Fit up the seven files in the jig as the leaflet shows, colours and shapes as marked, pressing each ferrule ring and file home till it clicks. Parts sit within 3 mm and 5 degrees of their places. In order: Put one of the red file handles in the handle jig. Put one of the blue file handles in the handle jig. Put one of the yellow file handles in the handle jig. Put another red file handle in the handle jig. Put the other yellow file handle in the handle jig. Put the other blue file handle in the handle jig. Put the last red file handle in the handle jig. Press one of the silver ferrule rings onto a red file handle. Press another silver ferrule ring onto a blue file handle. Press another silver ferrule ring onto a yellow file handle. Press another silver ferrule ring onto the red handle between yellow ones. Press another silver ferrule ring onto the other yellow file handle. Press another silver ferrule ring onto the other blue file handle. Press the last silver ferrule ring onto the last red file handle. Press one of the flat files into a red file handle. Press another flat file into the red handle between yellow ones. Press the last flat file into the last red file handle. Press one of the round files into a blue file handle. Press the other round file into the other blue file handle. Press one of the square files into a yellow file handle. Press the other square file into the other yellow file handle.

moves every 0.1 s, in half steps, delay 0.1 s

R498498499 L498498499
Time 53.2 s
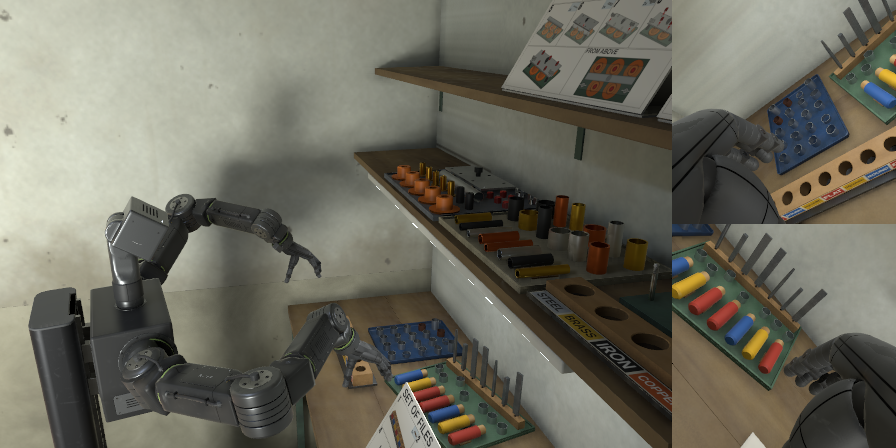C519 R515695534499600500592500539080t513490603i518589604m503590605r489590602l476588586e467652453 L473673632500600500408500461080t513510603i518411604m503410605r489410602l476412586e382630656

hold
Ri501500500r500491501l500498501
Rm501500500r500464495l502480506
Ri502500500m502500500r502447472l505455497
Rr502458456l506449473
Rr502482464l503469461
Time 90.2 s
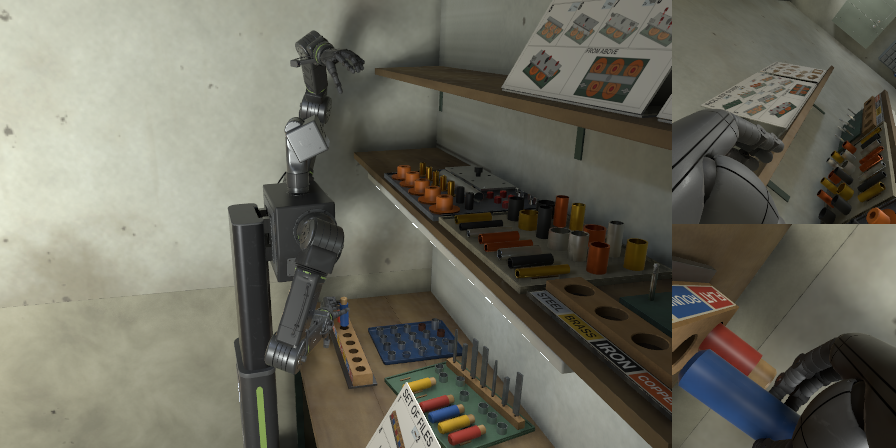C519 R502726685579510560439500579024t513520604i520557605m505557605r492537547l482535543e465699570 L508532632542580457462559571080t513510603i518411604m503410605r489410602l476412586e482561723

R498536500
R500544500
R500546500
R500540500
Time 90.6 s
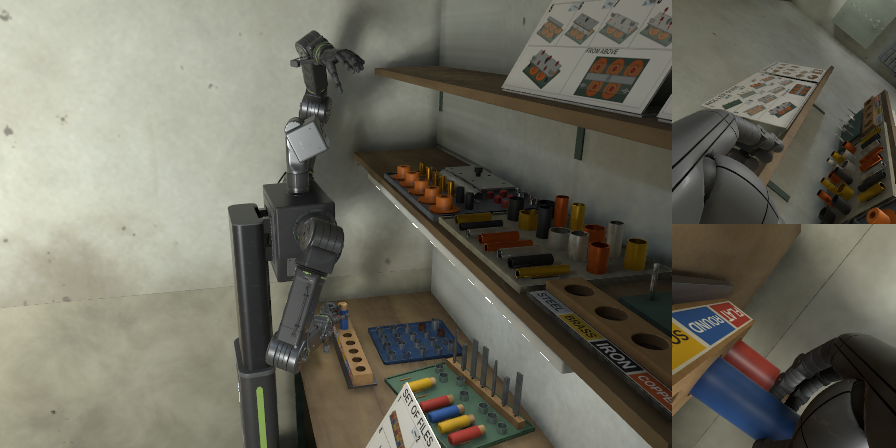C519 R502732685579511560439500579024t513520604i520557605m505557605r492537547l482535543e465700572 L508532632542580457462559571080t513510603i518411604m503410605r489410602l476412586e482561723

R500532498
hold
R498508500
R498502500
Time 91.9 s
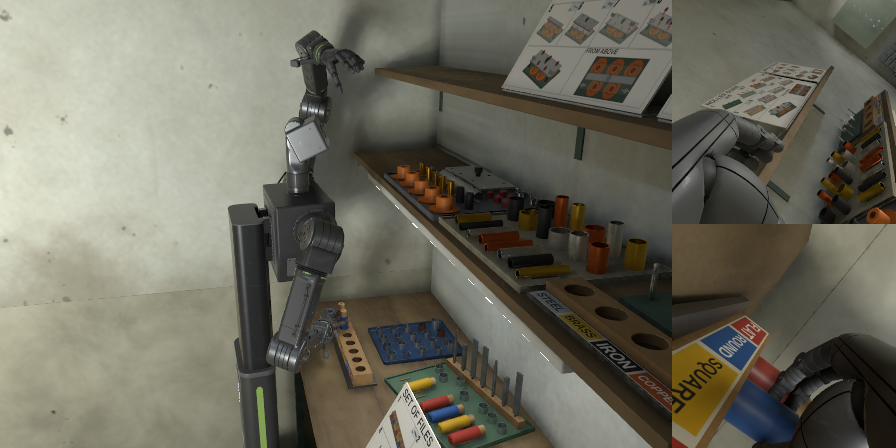C519 R501736684579512560439501579029t513517605i521559606m505559605r492537547l482535543e466700573 L508532632542580457462559571080t513510603i518411604m503410605r489410602l476412586e482561723

R488414482492502512500t500492500i500510500m500509500
R498414470488502520500t500494500i500508500m500508500r500498505l500498504
R514432454482500526500r500499503
R530464440478498534500r500498503e536488442
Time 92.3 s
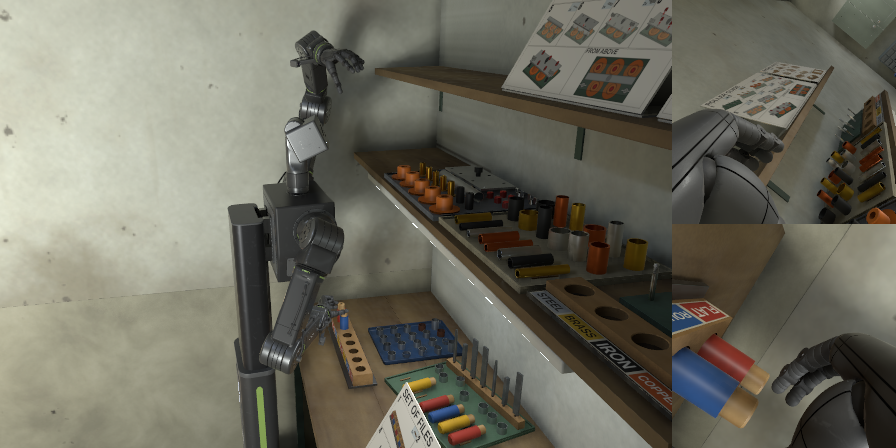C519 R500723681578522558440500580045t513510605i521568606m505568605r492535550l481533545e462697568 L507532632542580457462559571080t513510603i518411604m503410605r489410602l476412586e482561723

R542492430474496536500r500499504l501500504e562492438
R550516424474494540500e582492436
R554530420472494540500r500501503l501500502
R560536416472496540500r500500501l500500501
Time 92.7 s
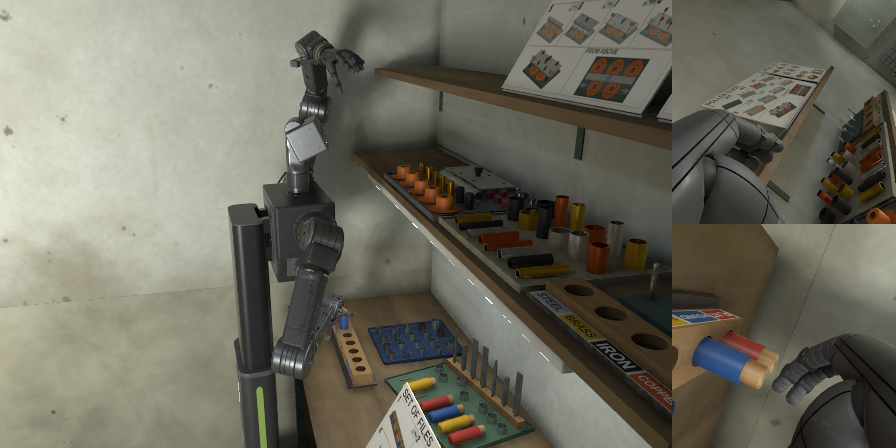C519 R506722669569546555438499578046t513510605i520569606m505569605r492533554l482533549e471695558 L508532631542580457462559571080t513510603i518411604m503410605r489410602l476412586e482561723

R566538414472498540500r500500501
R574538412472500538500
R580534412474502538500
R584530412474506536500
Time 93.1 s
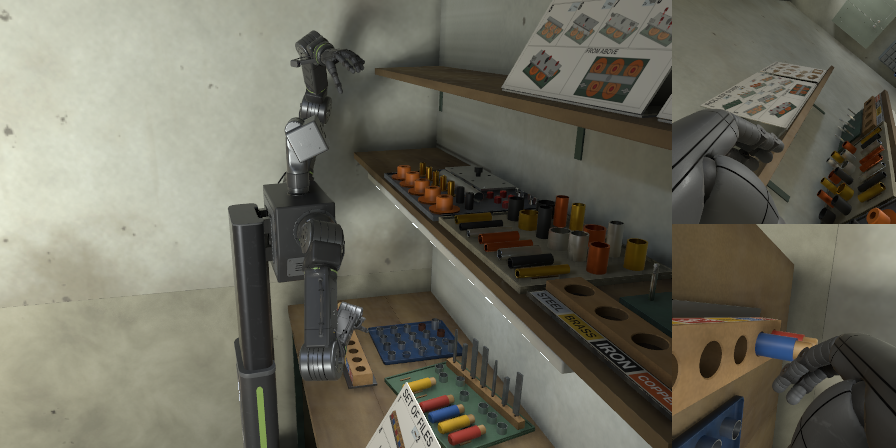C519 R517729655555569547437497578046t513510605i520569606m505569605r492534555l482533550e489691547 L508532631542580457462559571080t513510603i518411604m503410605r489410602l476412586e482561723

R588524412474508534500
R592520410474512530500e578442462
R596516410474514530500e566444468
R600512410474516528500
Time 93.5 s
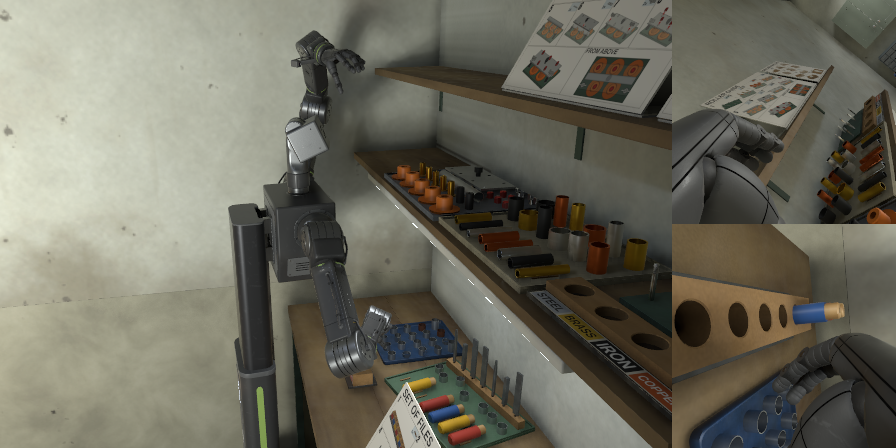C519 R531734639542584534442497581046t513510605i520569606m505569605r492534555l482533550e506682539 L508532631542580457462559571080t513510603i518411604m503410605r489410602l476412586e482561723

R602508412474518528500
R600508414472518528500
R598510418472518532500
R588510426470518534500
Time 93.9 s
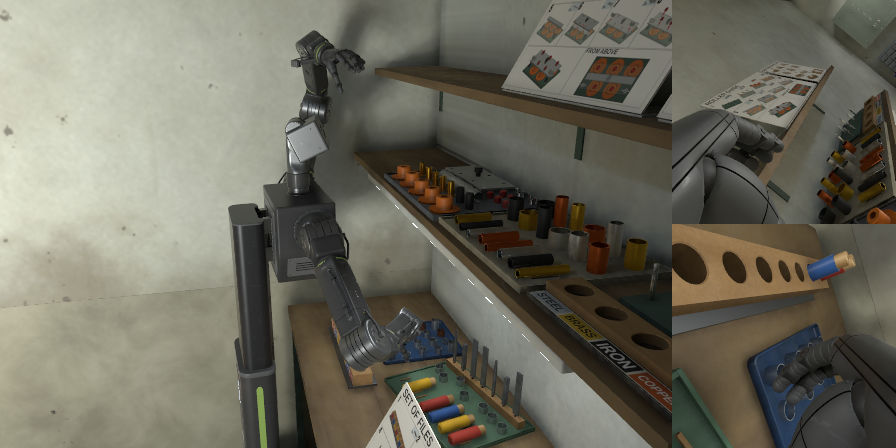C519 R548737624530594516450501587046t513510605i520569606m505569605r492534555l482533550e515674536 L508532631542580457462559571080t513510603i518411604m503410605r489410602l476412586e482561723

R576512438470516536500
R558512454470514536500
R544512466472512534500
R528510480474510532500
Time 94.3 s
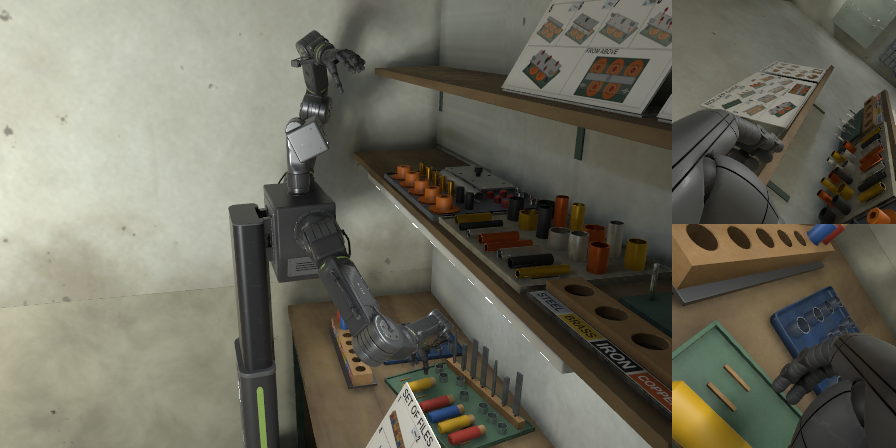C519 R560739613510599499457505590046t513510605i520569606m505569605r492534555l482533550e522673539 L508532631542580457462559571080t513510603i518411604m503410605r489410602l476412586e482561723

R518508488478508528500
hold
R502502500492502508500
hold
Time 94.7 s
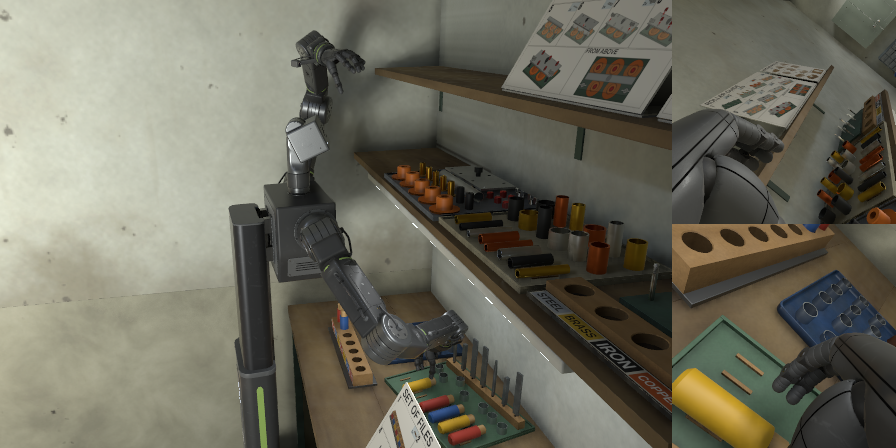C519 R563740610495599488460509591046t513510605i520569606m505569605r492534555l482533550e528675544 L508532631542580457462559571080t513510603i518411604m503410605r489410602l476412586e482561723

hold
hold
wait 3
R496498502
hold
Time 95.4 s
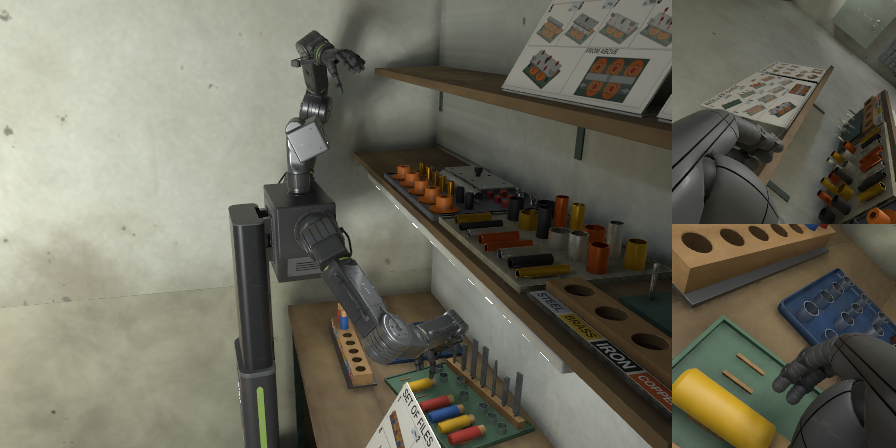C519 R563741610495599487460510591046t513510605i520569606m505569605r492534555l482533550e528675545 L508532631542580457462559571080t513510603i518411604m503410605r489410602l476412586e482561723

hold
R498500502
hold
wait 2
R496522498t500505500i499495500m500495500
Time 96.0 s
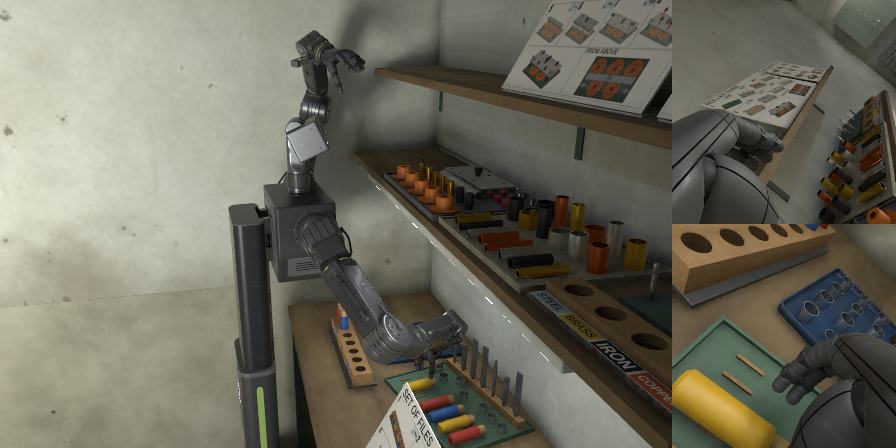C519 R562741610495599487460510591046t513510605i520569606m505569605r492534555l482533550e528675545 L508532631542580457462559571080t513510603i518411604m503410605r489410602l476412586e482561723

R494544498500502500500
R494554496t500505500i500495500m500495500
R496546496t500504500i500494500m500495500
R498528498t500504500i500494500m500495500
